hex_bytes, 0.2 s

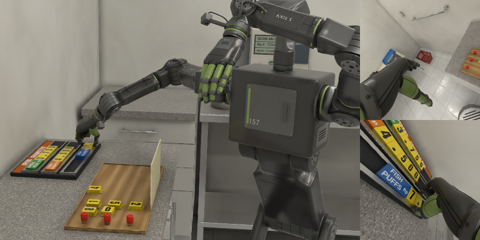R -342 636 1899, 3 92 38, -99 -1 10, 21, tips 15 22 124, 15 71 125, 7 45 63, -10 42 56, -22 42 51. L 95 268 1222, 0 100 0, 56 0 83, 96, tips 15 12 123, 21 -106 124, 4 -106 125, -13 -107 122, -28 -104 102. Base. Camera 671, 1 27 96, 100 -3 0

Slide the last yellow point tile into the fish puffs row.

800800800800800800B8B7FF7D88007F9829801800800800800800800800800800800800800800800800000800800800800800800800800800800800800800800800800800800
